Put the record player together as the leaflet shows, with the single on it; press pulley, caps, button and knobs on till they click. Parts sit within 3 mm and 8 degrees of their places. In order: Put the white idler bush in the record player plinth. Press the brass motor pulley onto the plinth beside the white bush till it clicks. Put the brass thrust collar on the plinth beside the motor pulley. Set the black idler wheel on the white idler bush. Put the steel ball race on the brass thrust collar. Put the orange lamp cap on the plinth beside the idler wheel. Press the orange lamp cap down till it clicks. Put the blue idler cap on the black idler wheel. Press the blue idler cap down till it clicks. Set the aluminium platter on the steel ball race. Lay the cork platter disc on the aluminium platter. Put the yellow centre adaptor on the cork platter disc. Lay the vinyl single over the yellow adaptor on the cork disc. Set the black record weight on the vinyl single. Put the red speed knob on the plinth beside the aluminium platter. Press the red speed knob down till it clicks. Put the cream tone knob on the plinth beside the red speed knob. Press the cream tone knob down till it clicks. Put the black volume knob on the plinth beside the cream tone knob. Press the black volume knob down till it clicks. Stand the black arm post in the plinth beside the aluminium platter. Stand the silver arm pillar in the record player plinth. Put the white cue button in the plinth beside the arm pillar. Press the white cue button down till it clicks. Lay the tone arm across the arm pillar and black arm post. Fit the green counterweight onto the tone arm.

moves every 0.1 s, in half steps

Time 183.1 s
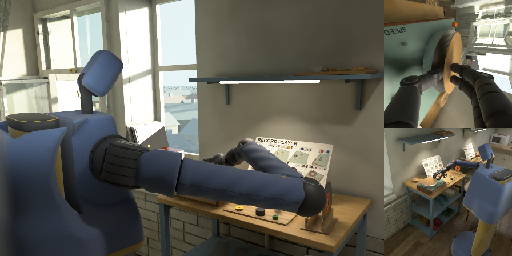C509 R515623677454551573473414543011t500482677i515515678m485516678e583596509

R496496502469500480500
R498496499469500480500
R500496497469500480500i500501500e504416568
R502496494469500480500
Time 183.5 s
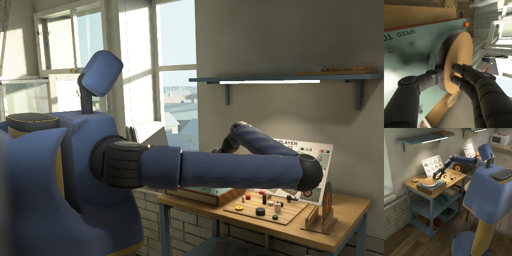C509 R516624676462571560462429560014t500481676i515517678m485517678e585581522

R501494496471500482500
R501496496473500483500
R501496496473500483500
R501488493471500482500e485422570
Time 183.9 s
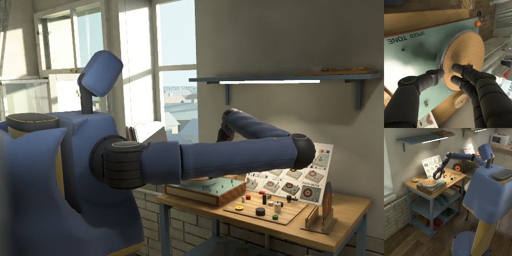C509 R517624674472585545455447572014t500481676i515517678m485517678e583566535

R499478494471500482500e479394568
R499462494473498483500e470374566
R499456494474500484500e463370558
R501456496479500485500e466390545
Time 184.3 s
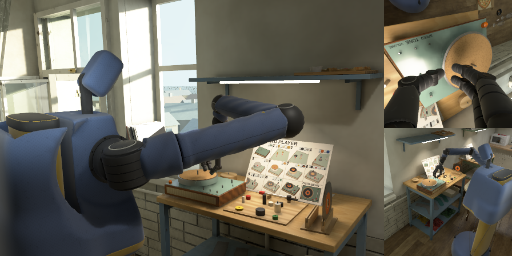C509 R518617672482594528450466580014t500481676i515517678m485517678e578542548

R501470496485500490500e472428534
R500484497491500495500e486466517
R500494500497500497500
R497498500
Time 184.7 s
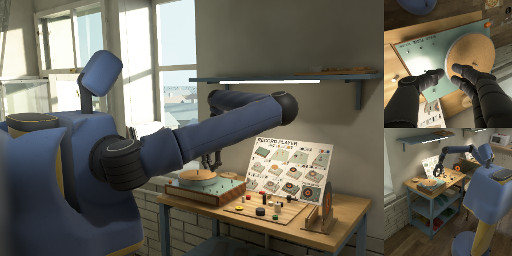C509 R518614672485596523449472581014t500481676i515517678m485517678e574531552

hold
hold
hold
Rt500497502i500504502m500504502
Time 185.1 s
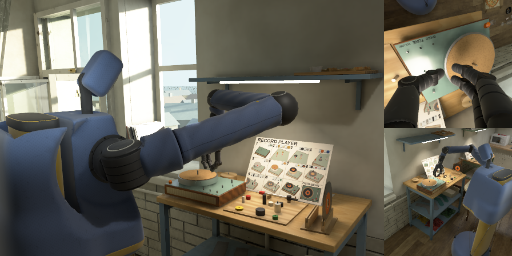C509 R518614672485596523449473581014t500481676i515517678m485517678e574531552

Rt500479507i500521506m500521506
Rt500456507i500544506m500543506
Rt500437500i500562500m500562500
R497498500t500451495i500551495m500551495
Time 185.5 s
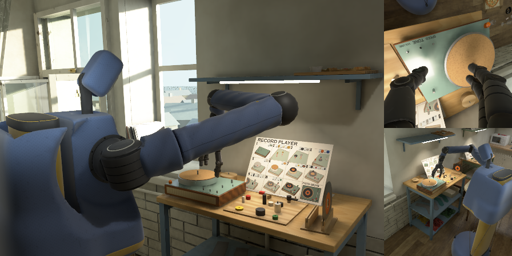C509 R518614672485596523449473581095t500440684i515557685m485557685e574531552

Rt500468493i500533493m500534493
Rt500486495
hold
Rt500498499
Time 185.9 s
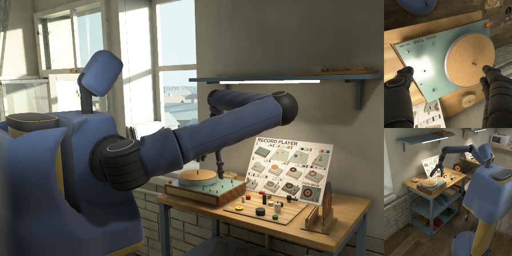C509 R518614672485596523449473581152t500408677i515589679m485590678e574531552

Rt500497497i500503498m500502498
Rt500508503i500491503m500491503
Rt500511504i500491503
Ri500491503m500491503
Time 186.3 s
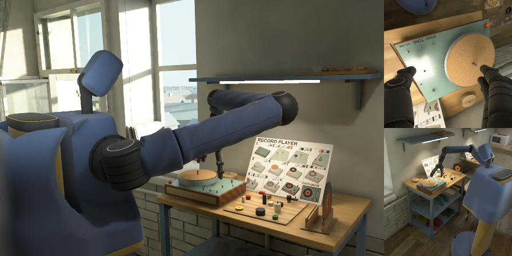C509 R518614672485596523449473581146t500415679i515583680m485583680e574531552

Rt500511504i500491503m500491503
Rt500511503i500491502m500491502
Rt500509503i500491502m500491502
Rt500507502i500491502m500491502
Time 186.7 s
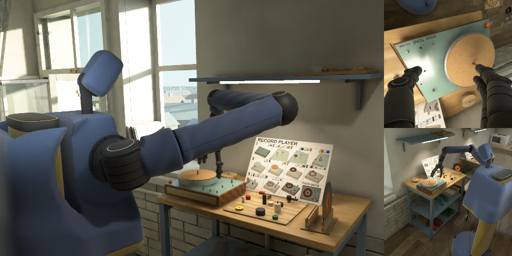C509 R518614672485596523449473581126t500426683i515574683m485574683e574531552

Rt500506501i500491502m500491502
Rt500504501i500491502m500491502
Rt500503500i500491501m500491501
Rt500503500i500491501m500491501
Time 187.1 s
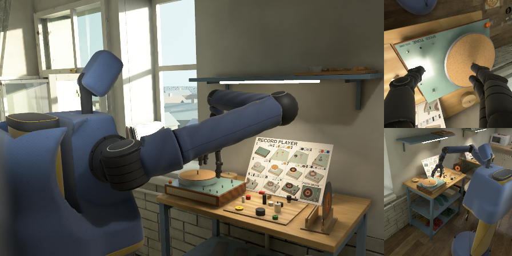C509 R518614672485596523449473581111t500431684i515564685m485564685e574531552

Ri500491501m500491501
R501496493t500491493i500517493m500516493e500490490
R508492483500498500500t500498493i500514493m500514493e499468476
R515488471498490499500t500503494i500512494m500511494e495450468
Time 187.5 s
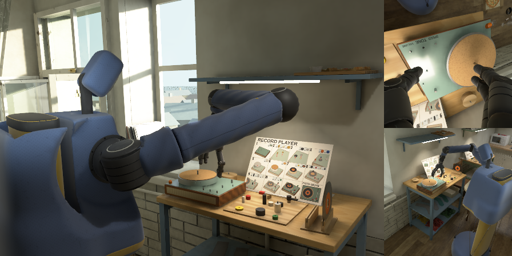C509 R520613669485596523447473581119t500430678i515571680m485571680e574528550

R519488464497482495500t500512497i500498497m500497497e492442468
R523490459496472492500t500514499i500492499m500491499e491446470
R526492455495464491500t500511499i500490499m500490499e494460472
R534496445493460489500t500504500i500489500m500489500e497474472
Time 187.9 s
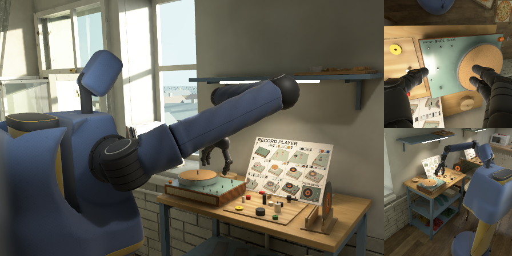C509 R525612662486597518432477570098t500444676i515565678m485563678e572516543

R540498437492456488500i500488500m500488500e498476468
R543498432492456488500t500501500i500488500m500488500e492458462
R539496429492454488500t500504500i500488499m500488497e483438461
R540496432492456488500t500506500i500488494m500488492e483444463
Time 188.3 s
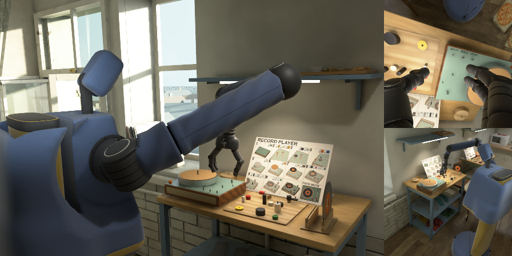C509 R535612645491599509410488541079t500446676i515549678m485547676e570507535

R538502433492456488500t500508498i500488488m500487486e490466468
R537512438492456488500t500511490i500487483m500488485e496482473
R535518444492458488500t500512487i500489488m500489490e496486479
R529530451493466489500t500512485i500491493m500497495
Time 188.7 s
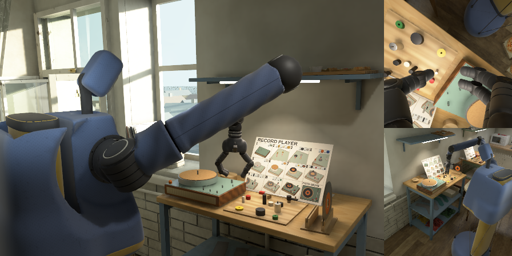C509 R544615633497600502401497512050t500460666i515533661m485532661e569501528

R523548459496476492500t500510490i500497498m500498499
R515562469497486495500t500507495i500497500m500497500
R508568481t500505498m500497500
R502568491498498499500t500495506i500497499m500498499e517538508
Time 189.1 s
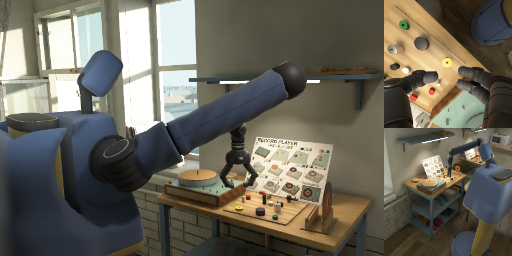C509 R547629627500600500400500503038t500469658i515529660m485529660e572507526

R500562497t500494504i500499500m500499500e514536511
R498552499t500503499e512532510
R497542500t500505496
R496526499
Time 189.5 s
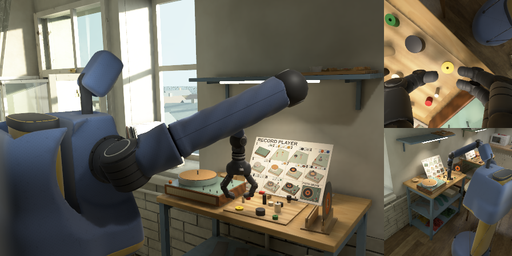C509 R548640626500600499400500503037t500469659i515528660m485529660e574513529

R497510500
hold
R497496500
hold
R499506502
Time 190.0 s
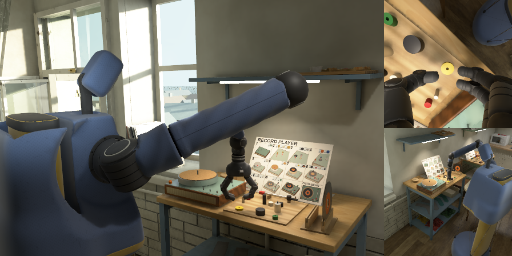C509 R548641626500600500400500503037t500470659i515528660m485529660e574514529

R500520503
R499534504
R497542503
R497540500
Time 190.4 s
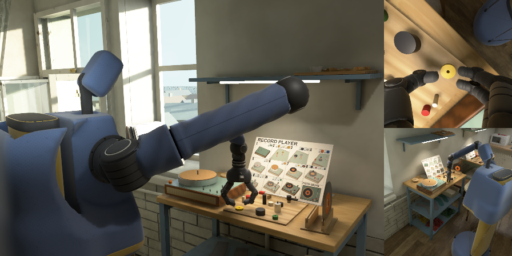C509 R548649627500600499400500503037t500470659i515528660m485529660e575518531

R496530499e506518505
R496518499
hold
hold
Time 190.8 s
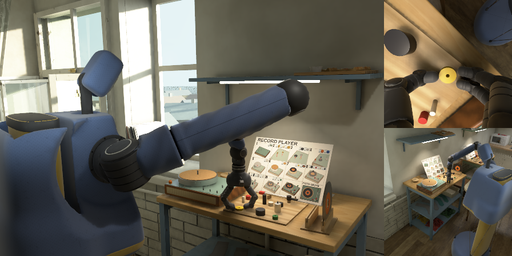C509 R548652627500600500400500503037t500470659i515528660m485529660e576521532

hold
Rt500504500i500495500m500495500
hold
R497496500t500504500i500495500m500495500
Rt500503500i500495500m500495500
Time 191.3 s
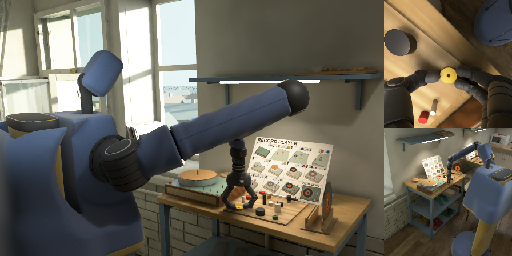C509 R548652627500600500400500503029t500473659i515524660m485524660e576520532

Rt500498500i500499500m500495500
Rt500499500m500499500
Rt500502498i500497498m500498498
Rt500507497i500495498m500497498
Rt500505497i500496498m500497498
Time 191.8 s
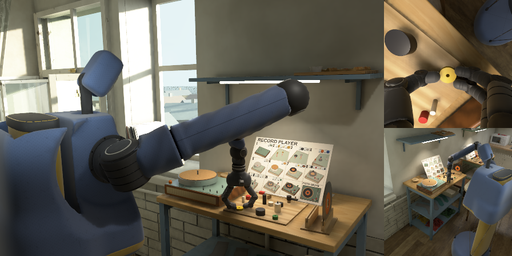C509 R548652627500600500400500503027t500473658i515523660m485522660e576520532

Rt500505498
R497484500i500495498m500496498
R497458500t500506498i500494498m500495498
R497426500
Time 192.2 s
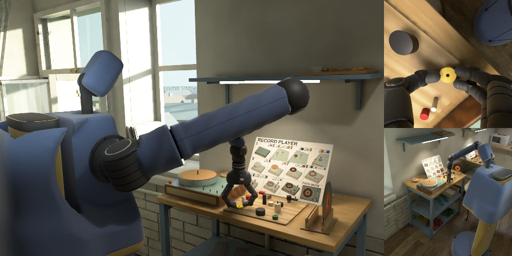C509 R548648627500600500400500503027t500473658i515523660m485522660e576518531

R497398500t500507498e484444472
R492380509i500493498m500494498e477434481
R485376521t500508497i500492497e471432495
R471396549t500509496m500493497e468446530
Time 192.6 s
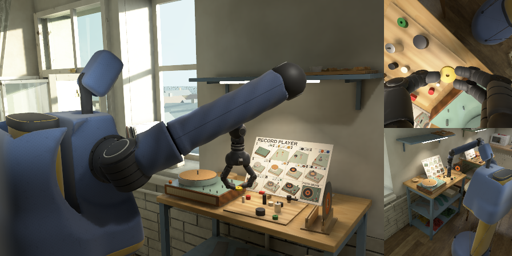C509 R547628628500600500400500503026t500473659i515522660m485522660e571505527

R451426579i500492496e465462572
R438460602e465478598
R432482610e465494610
R432496610e463504612
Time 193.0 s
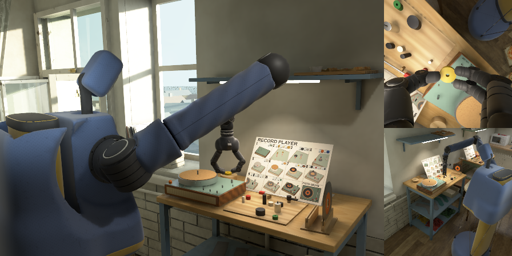C509 R535615648500600499400500503026t500473659i515522660m485522660e562499546

R431498611e459508611
R429498610e453510609
R429498610e449510605
R431498611e444512604
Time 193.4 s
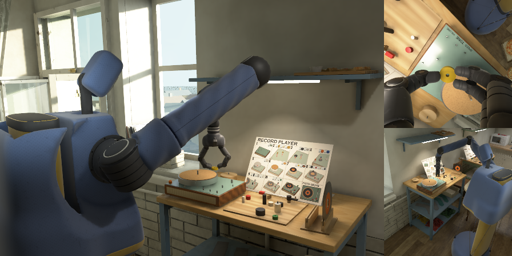C509 R521615671500600499400500503026t500473659i515522660m485522660e552500570

R431498611e440516603
R433504608e436520598
R437512601e436524592
R449522579
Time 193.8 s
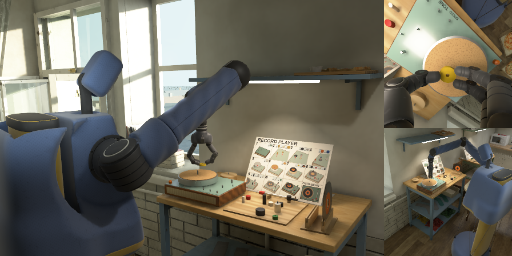C509 R508616691500600499400500503026t500473659i515522660m485522660e537503592

R468532549504500498500
R487532523
hold
R498502499
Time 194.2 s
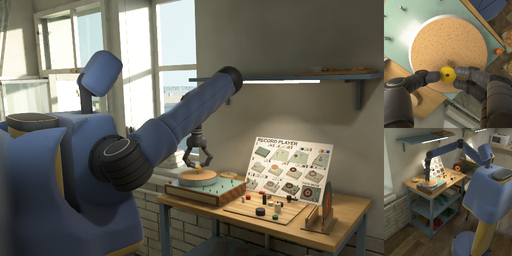C509 R503622701500600500400500503026t500473659i515522660m485522660e533507598

hold
hold
hold
hold
R500498500
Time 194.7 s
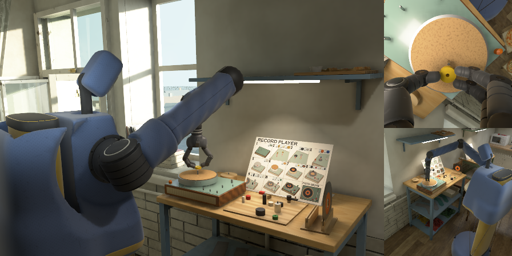C509 R503622701500600500400500503026t500473659i515522660m485522660e534507598

hold
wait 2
R497498497
R496500492
R496500489
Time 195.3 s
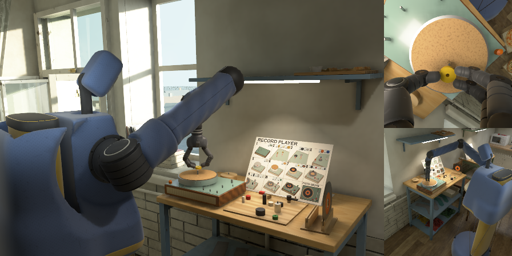C509 R503622700500600501400500503026t500473659i515522660m485522660e534507597

R494500488
R494500488
R497500487
R497500487
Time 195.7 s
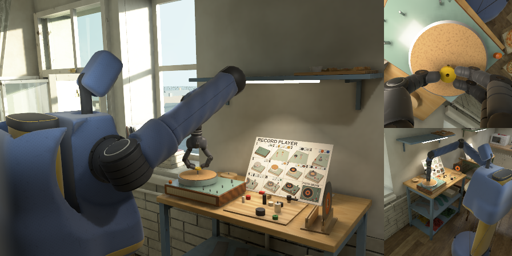C509 R502623697500600501400500503026t500473659i515522660m485522660e536507596

R496500489
R496500492
R497502495
R496504499
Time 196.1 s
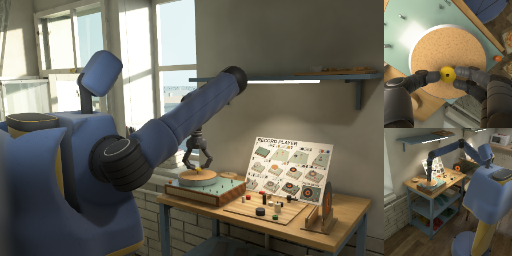C509 R502623696500600501400500503026t500473659i515522660m485522660e537507595

R497506500
R497506500
R497510500
R497510500
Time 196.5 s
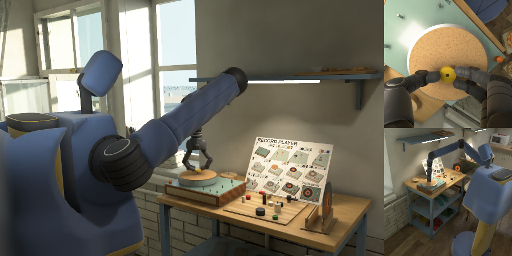C509 R502625696500600501400500503026t500473659i515522660m485522660e538509595

R497510500
R497510500
R497510500
R497510500
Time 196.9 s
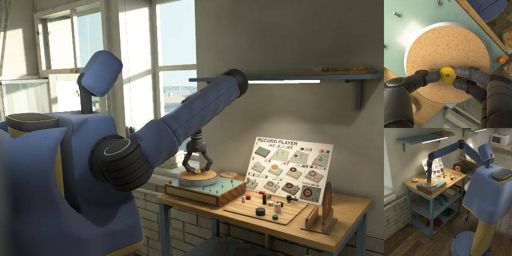C509 R502628696500600500400500503026t500473659i515522660m485522660e538510596

R497510500
R497510500
R497508500
hold
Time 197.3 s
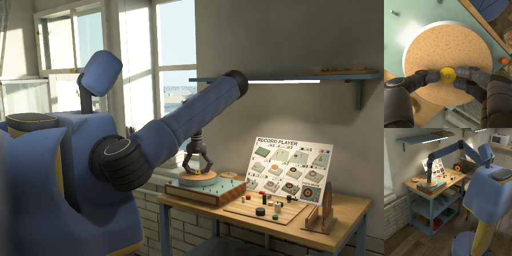C509 R502629696500600501400500503026t500474658i515523660m485522660e538511596

R497498500
hold
hold
hold
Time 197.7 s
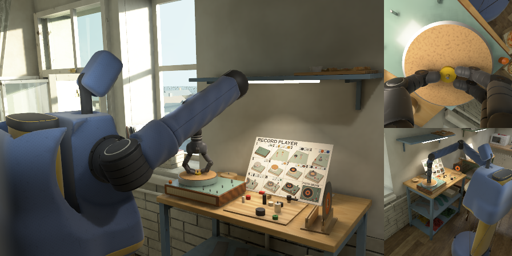C509 R502629696500600501400500503026t500474659i515523660m485522660e538511596

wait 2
R500500500t500507498i500493497m500495498
Rt500502499i500498499m500498499
Rt500499500i500501500m500501500
Rt500497500i500502500m500502500
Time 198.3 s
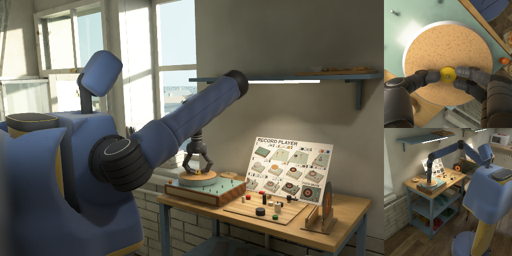C509 R502629696500600501400500503027t500473658i515523660m485522660e538511596

Rt500496500i500504500m500504500
Rt500495500i500505500m500505500
Rt500498500m500505500
hold
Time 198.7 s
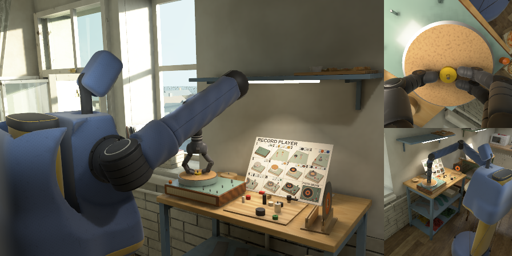C509 R502629696500600501400500503037t500469658i515528660m485528660e538511596

Rt500501500
hold
R497494500
R497478500
R496462499
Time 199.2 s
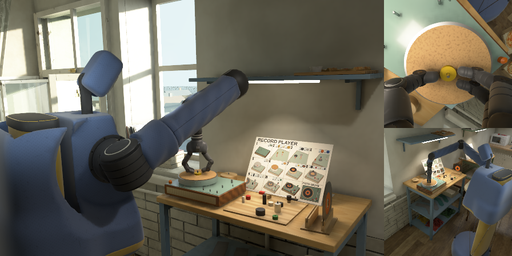C509 R503627696500600501400500503036t500470658i515528660m485529661e538511596

R496452499
R496452499
R497468500
hold
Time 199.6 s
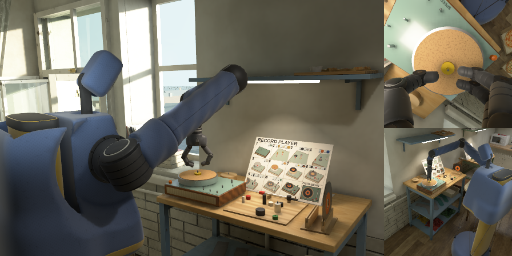C509 R502619695500600501400500503036t500470658i515528660m485529661e537506594

hold
hold
hold
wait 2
R494498501
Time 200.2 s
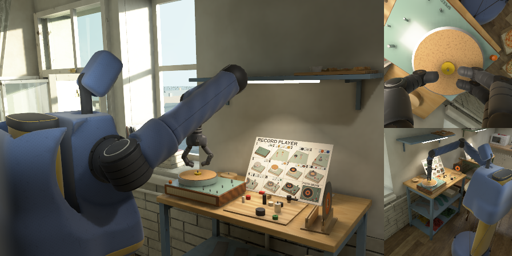C509 R502619695500600501400500503036t500470658i515528660m485529661e537506594

hold
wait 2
Rt500498503i500503502m500502502
Rt500485513i500516512m500515512
Rt500466520i500538519m500538519
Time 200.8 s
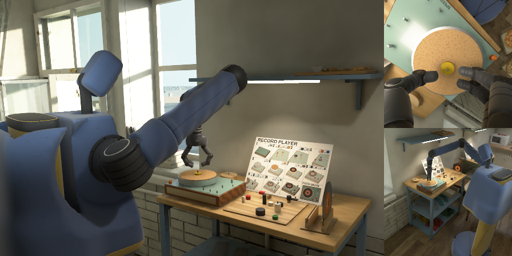C509 R502619696500600501400500503044t500466663i515533664m485532664e537506594

Rt500447515i500547516m500548516
Rt500459507i500541507m500541507
Rt500471498i500523500m500523500
Ri500514498m500513498
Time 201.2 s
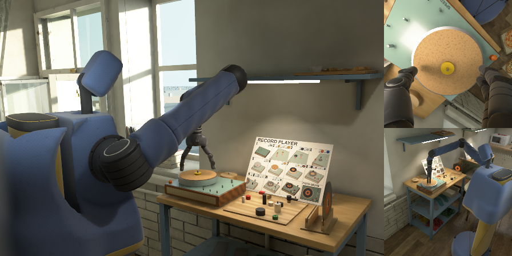C509 R502619696500600501400500503147t500414678i515584680m485584680e537506594

Ri500507498m500507498
hold
Rt500496497i500501499
Rt500512505i500489504m500489504
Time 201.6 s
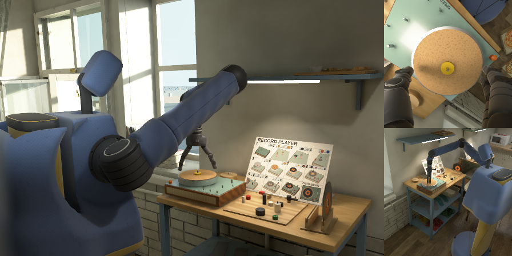C509 R502619696500600501400500503152t500408676i515590678m485590678e537506594

Rt500513505i500489504m500489504
Rt500513505i500489503m500489503
Rt500514504i500489503m500489503
Rt500514504i500489503m500489503
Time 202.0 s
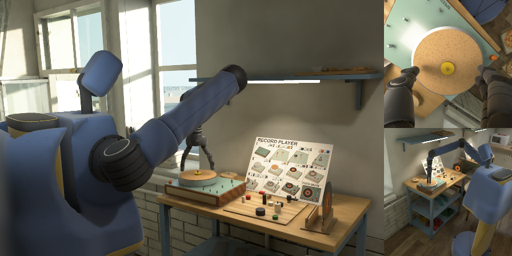C509 R502619696500600501400500503133t500422682i515577682m485578682e537506594

Rt500514503i500489502m500489502
Rt500512502i500489502m500489502
Rt500509502i500489502m500489502
Rt500508501i500489502m500489502
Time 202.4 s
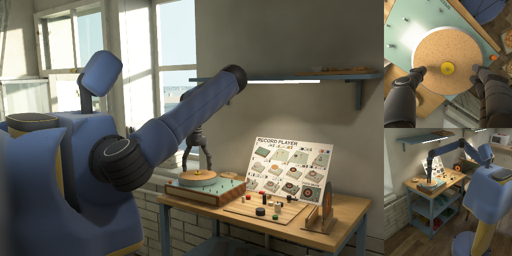C509 R502619696500600501400500503107t500437685i515566685m485566685e537506594

Ri500489501m500489501
Ri500489501m500489501
Rt500503499i500489500m500490500
R506492492500498500500t500486491i500524492m500524492
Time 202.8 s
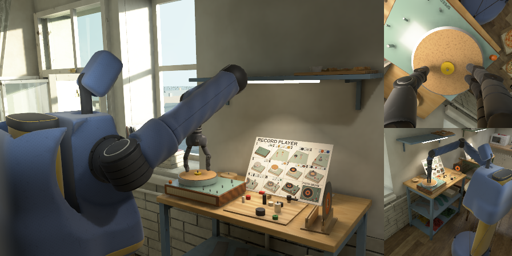C509 R502619696500600501400500503087t500443686i515553686m485553686e537506594

R522480476499494502500t500494491i500522492m500522492
R544472456499480502500t500500493i500518493m500518493e528478453
R563472435499464504500t500511497i500500496m500500496e540470432
R574476424501452506500t500513499i500492498m500493498e547470417
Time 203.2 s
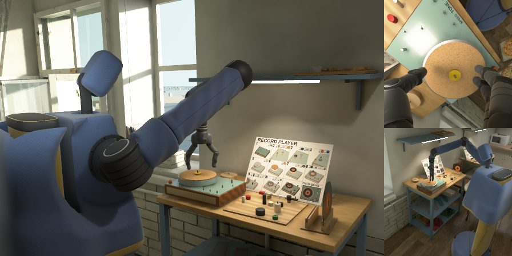C509 R509616689499600500400499493109t500440677i515571679m485571679e543501584

R581478419501448506500i500490499m500490499
R584480419499446504500t500502500i500488500m500488500
R583480420500446503500t500498500i500487500m500487500
R580482420500446503500t500498500i500487500m500487500e530476416
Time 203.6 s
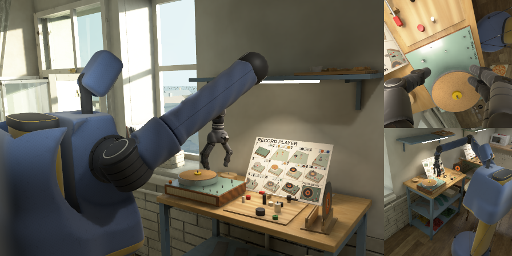C509 R529611670495600500413496451086t500448677i515556678m485557678e552495565

R583482420500448503500t500501500i500488500m500488500e524476419
R583484423500448503500t500507500i500488500m500488500e520476421
R583484423503446503500t500511500i500488500m500488500e516478423
R584484421503446500500t500512500i500488500m500488500
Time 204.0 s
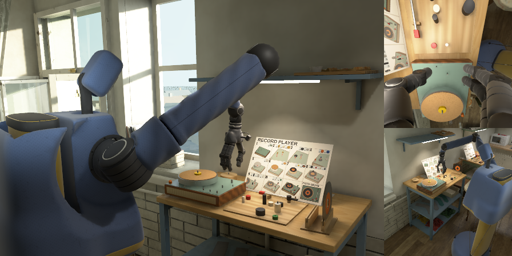C509 R545609656493600499434495425070t500451677i515544678m485544678e557490547

R584484419503446500500t500512500i500488500m500488500
R584484421503446500500t500512500i500488500m500488500
R584486421503446500500t500512500i500489500m500488500e518502433
R583484423501446498500t500512500i500490500m500490500e519506435
